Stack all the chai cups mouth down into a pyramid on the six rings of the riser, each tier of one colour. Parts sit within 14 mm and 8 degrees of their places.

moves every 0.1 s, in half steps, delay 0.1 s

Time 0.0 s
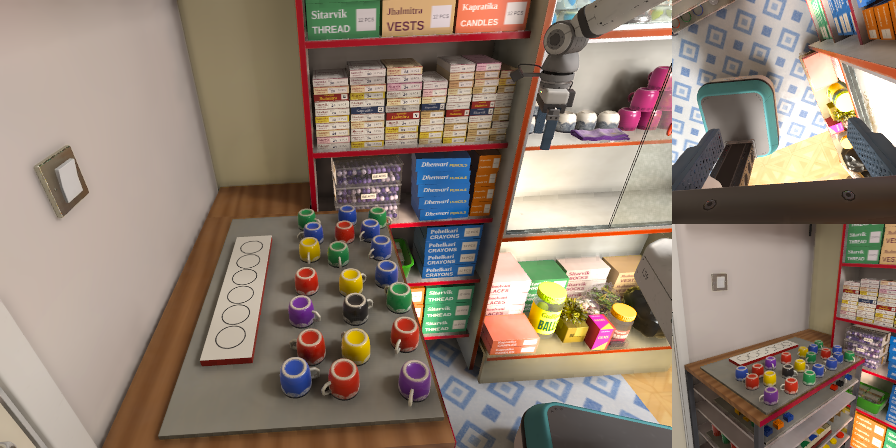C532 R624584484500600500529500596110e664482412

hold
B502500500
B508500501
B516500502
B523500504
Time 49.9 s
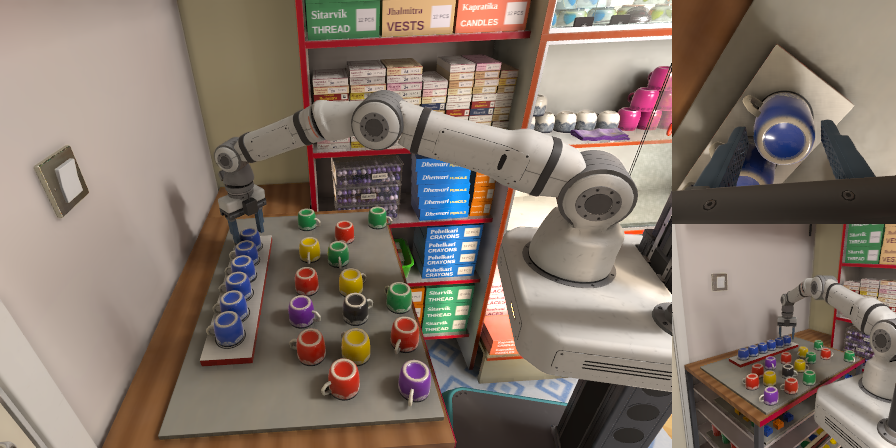C532 R435637469500600501572499570064e519553438

R538462500500512500500
R557472506500516500500
R580482512500520500500
R592492516500522500500
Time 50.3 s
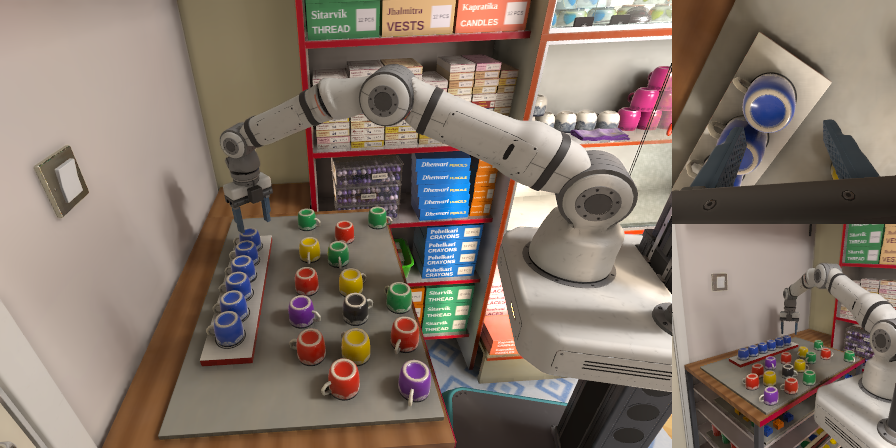C532 R444629469500600501578500563068e526535438

R602500521500524500500
R609506523500526500500
R614512526499526498500
R614516526499524498500
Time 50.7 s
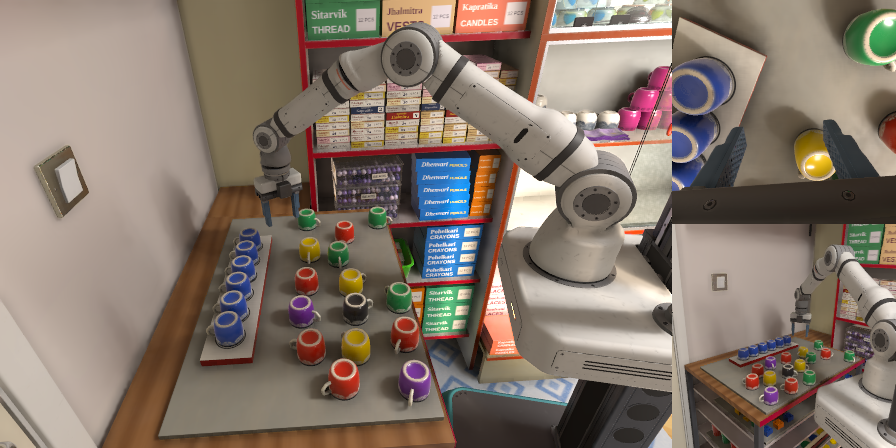C532 R461629472499600501586500551068e534523439

R611518524499524498500
R605520524500524500500
R596518523500522500500
R587518520500518500500
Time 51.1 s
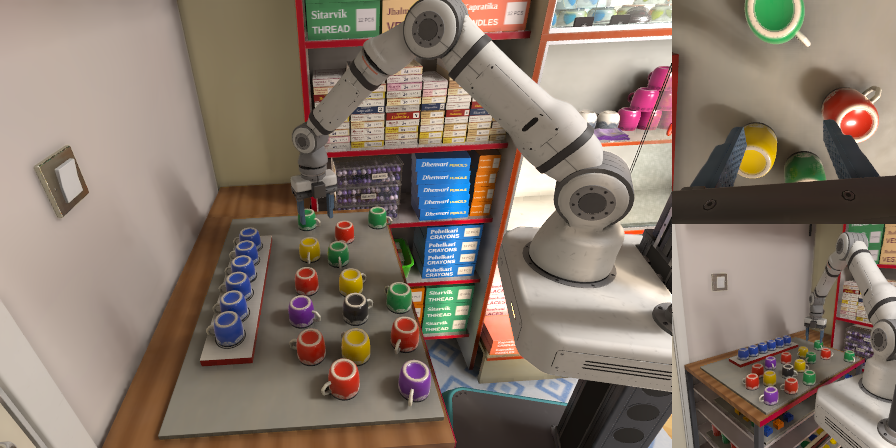C532 R483632477500600500594500535068e544513443

R570516515499516498500
R554512512499512498500
R530506507
R509502503500502500500
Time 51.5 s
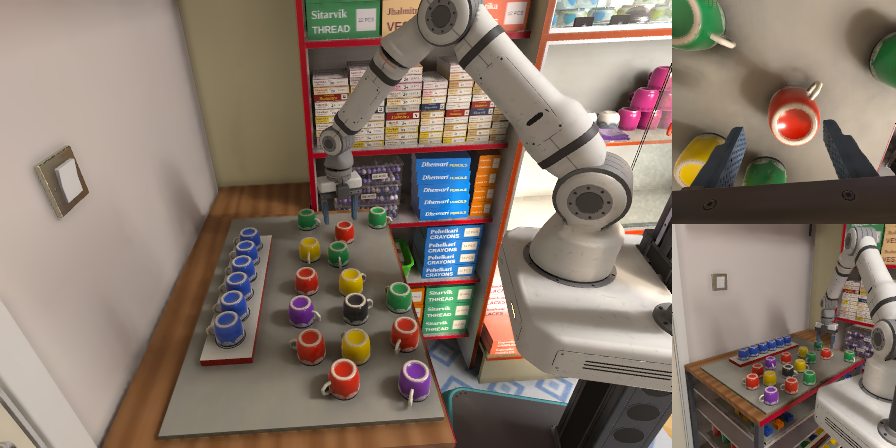C532 R499636481500600500597500524068e550509446

R500500500
hold
hold
R500510500
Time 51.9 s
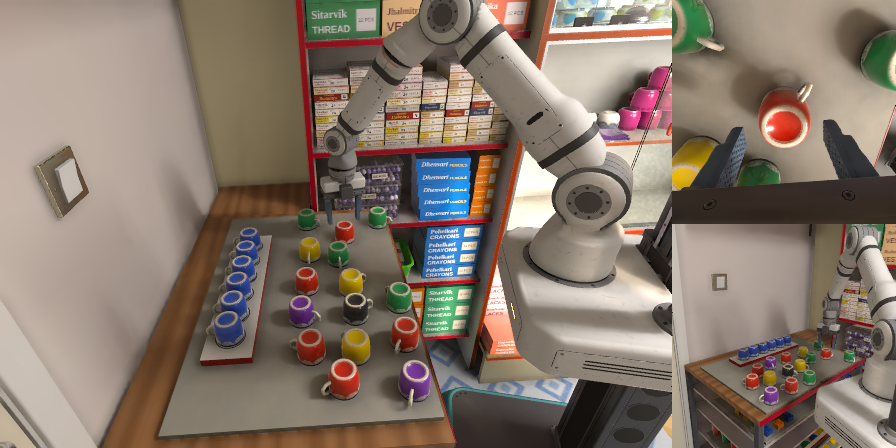C532 R499636481500600500597500523068e550509446

R502524499
R502536499
R502538499
R500532500
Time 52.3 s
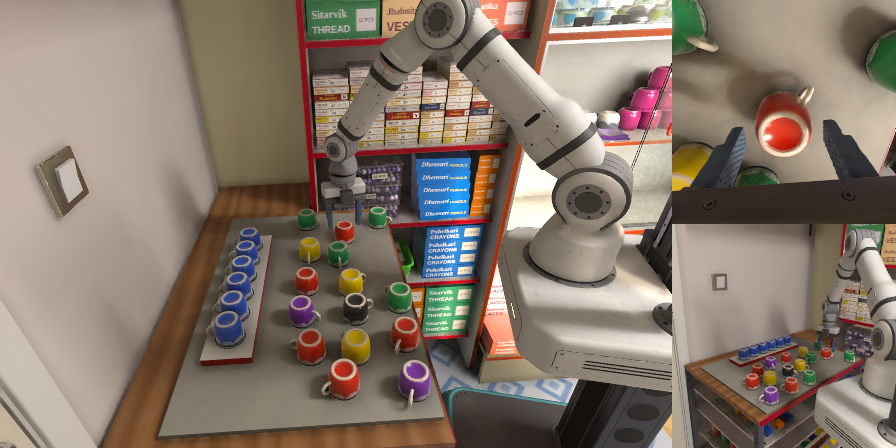C532 R499642481500600500597500523068e548512448

R500520500
R500510500
hold
hold
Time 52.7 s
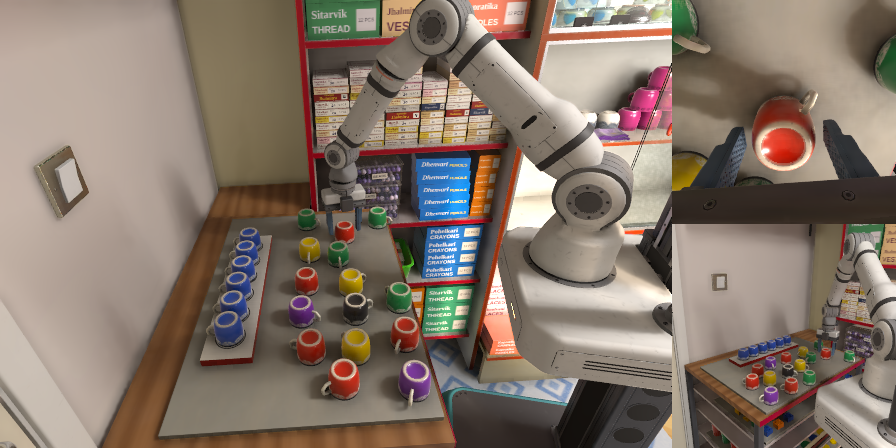C532 R499645481500600500597500523068e547514449

R500498500500500500476
hold
hold
hold
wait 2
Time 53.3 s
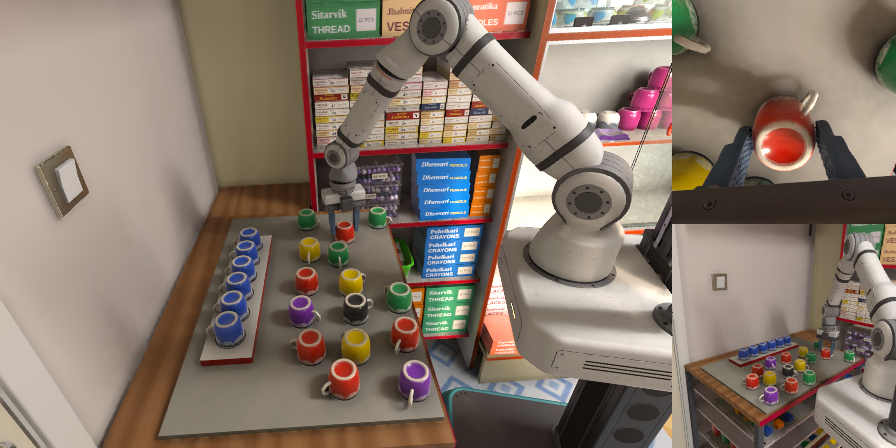C532 R499645481500600500597500523054e547514449

hold
hold
R500480500
R497458497500496500500
R484438482500482500500
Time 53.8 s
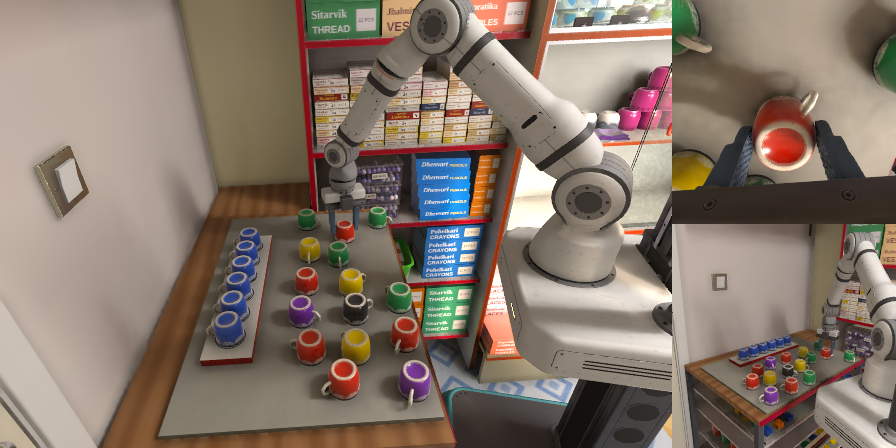C532 R499641481500600500597500524054e548512447

R466432461500464500500
R446432440500448500500
R437436424500438500500
R435448412500432500500
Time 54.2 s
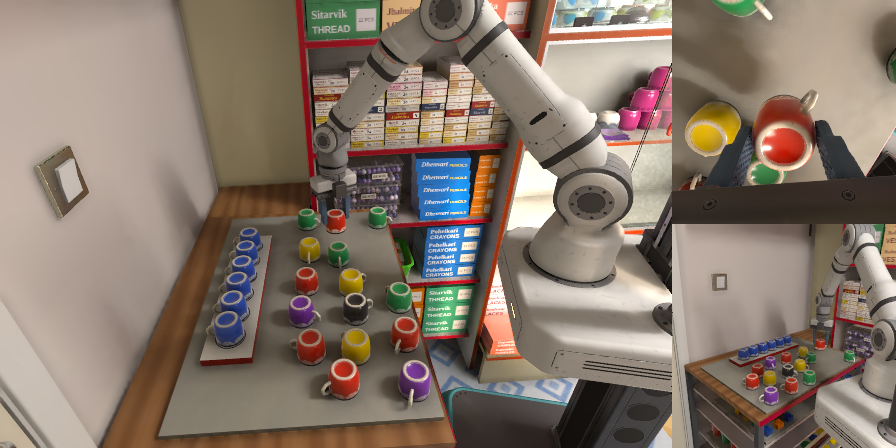C532 R492630473500600500587500548054e549507441

R435460404500428500500
R433472400500428500500
R433480398498428501500
R431486399498430501500
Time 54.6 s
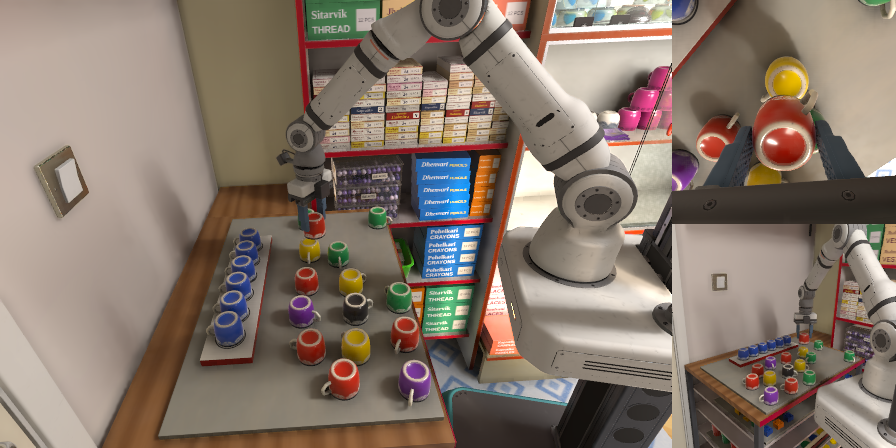C532 R477622451500600501549499587054e545505427

R431490399498430501500
R431492399500432500500
R431494399500432500500
R431494399500432500500
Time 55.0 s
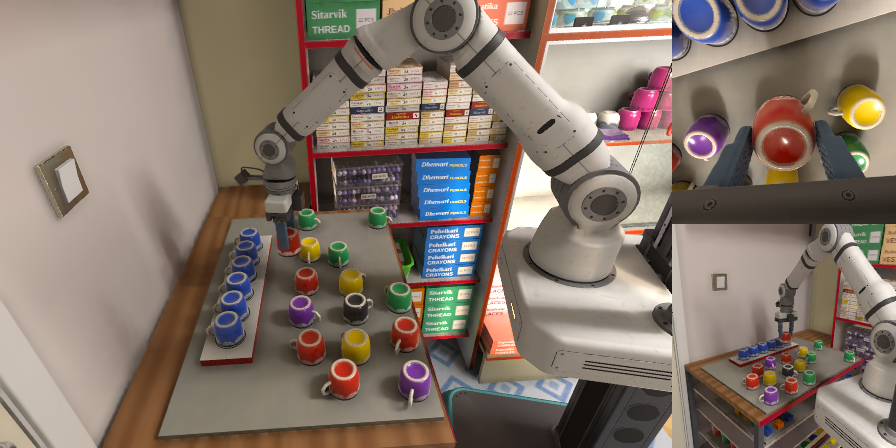C532 R465620433500600501509499600054e540508420

R429498399498432501500
R429500401498434501500
R431502405498436501500
R438504413500442500500
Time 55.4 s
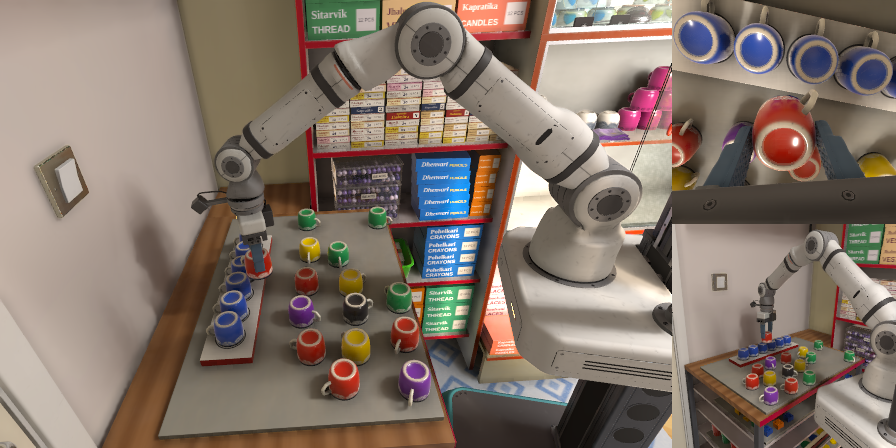C532 R451620413500600500463500593054e532515410

R445504423500448500500
R457506439501458502500
R468504454499468503500
R481502475498482501500
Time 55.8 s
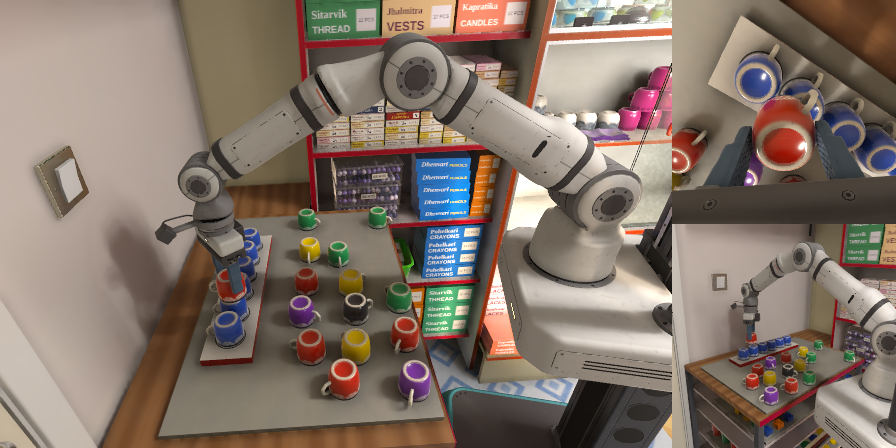C532 R439621398500600501432499574054e525526401

hold
R500500500
hold
hold
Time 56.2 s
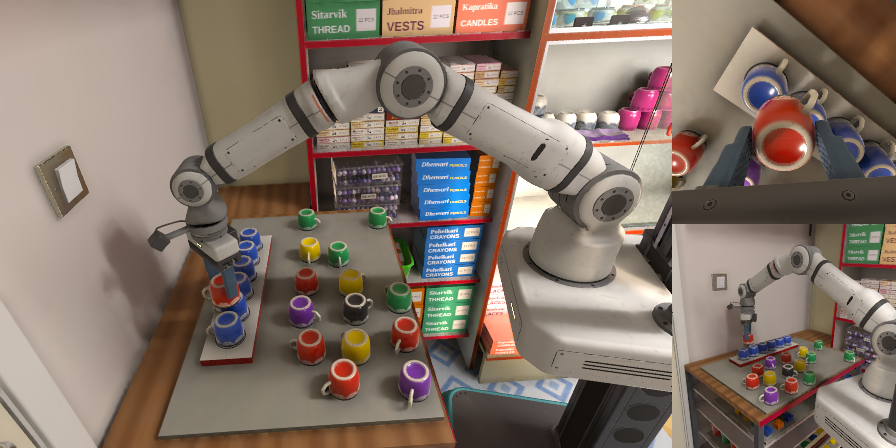C532 R439621396500600500430500572054e524527401

hold
R499510503
R499520503
R499528503
R500526500
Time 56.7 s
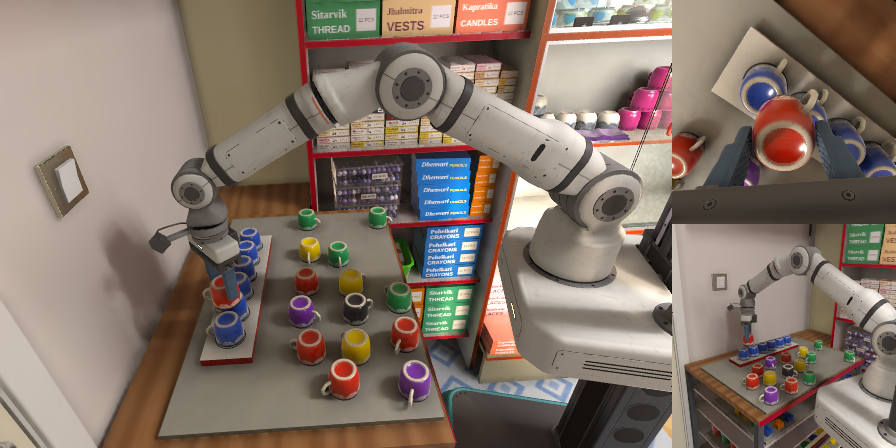C532 R438624397500600500430500572054e523529401

R500520500
R500512500501500502510
hold
hold
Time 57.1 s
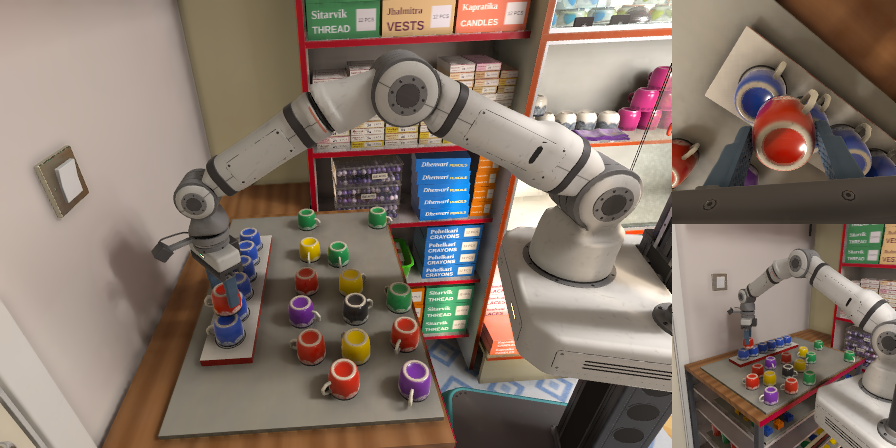C532 R438628397500600500430500572057e522530401

hold
R500500500
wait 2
R500478500
R502458499500498500500
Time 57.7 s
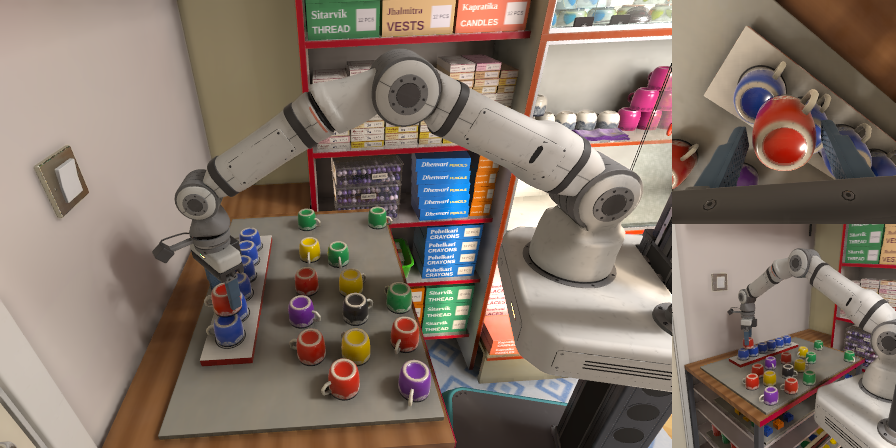C532 R438627397500600500430500572064e522530401

R506446498500494500500
R517454494500490500504
R539468479500484500500
R565480462500480500500
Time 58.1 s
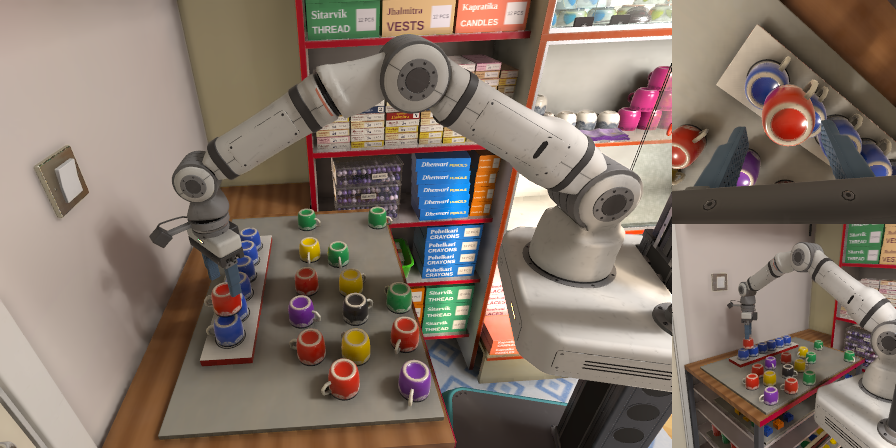C532 R441618395499600500426499567068e527523400

R587494446500478500500
R598504438499476498500
R603516435499476498500
R603524435500476500500
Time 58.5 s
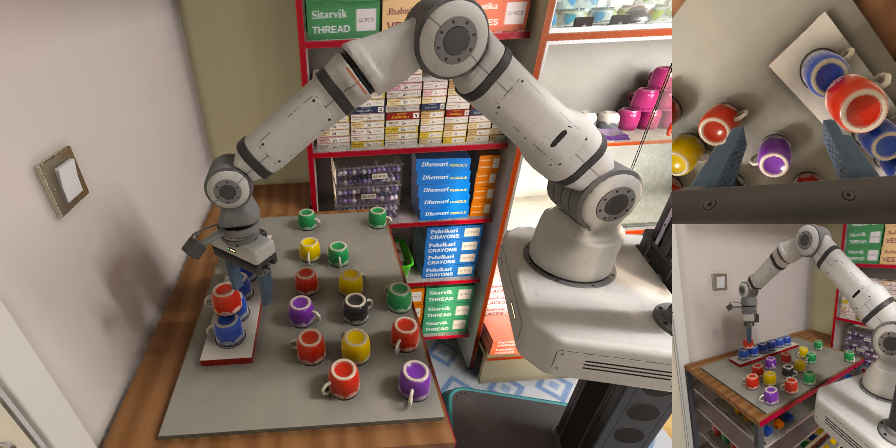C532 R460618384500600500416500554068e537510395

R603532436500476500500
R600538440499476498500
R593542442499478498500
R586544446500480500500
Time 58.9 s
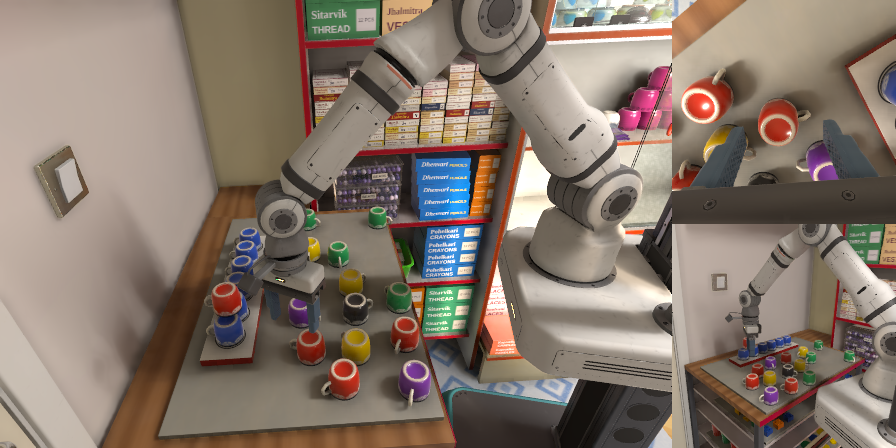C532 R478625373500600500409500541068e544505390

R579542453500482500500
R568540458499484498500
R554534467499486498500
R541528476500490500500
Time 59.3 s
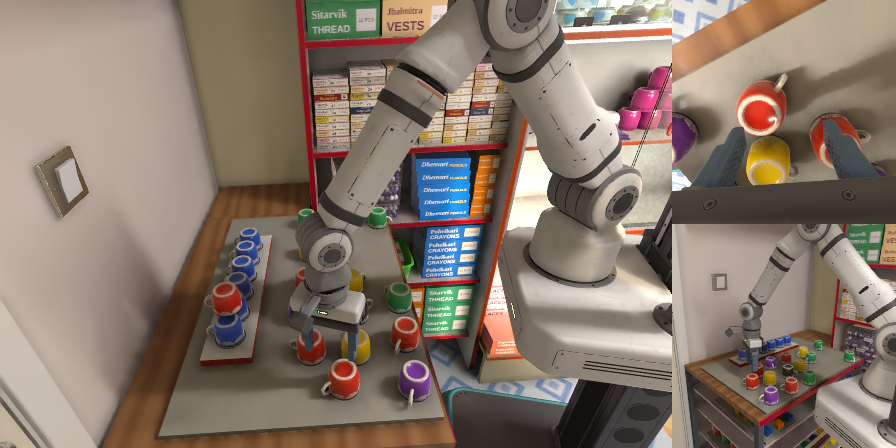C532 R494634363500600500404500529068e548503382

R523516486
R509506495500498500500
hold
hold
